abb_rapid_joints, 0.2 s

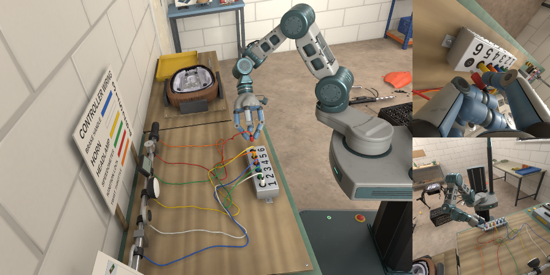R joints 52 -28 26 115 -61 49 -68, 462 -31 106, -11 68 -72, 6 73 68, 0, tips 0 19 132, 14 0 160, 0 -19 97, -14 0 159. Torso joints 541. Base. Camera 439 866 790, 17 -78 -60, -98 -12 -12
MoveAbsJ [52.3,-27.8,25.9,114.7,-61.3,49.0,-68.3], vmax, fine, tool0;
g_MoveTo 0.0;
Set_thumb [0.0,19.0,132.0];
Set_index [14.2,0.0,159.9];
Set_middle [0.0,-19.2,96.6];
Set_ring [-14.5,0.0,159.0];
Set_torso [541.1];
Set_base [0.0,0.0,0.0];

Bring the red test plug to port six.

MoveAbsJ [52.9,-24.8,37.3,110.6,-70.2,47.1,-76.0], vmax, fine, tool0;
Set_thumb [0.0,25.1,126.4];
Set_index [-0.5,0.0,152.8];
Set_middle [0.0,-23.4,96.9];
Set_ring [-0.9,0.0,152.1];
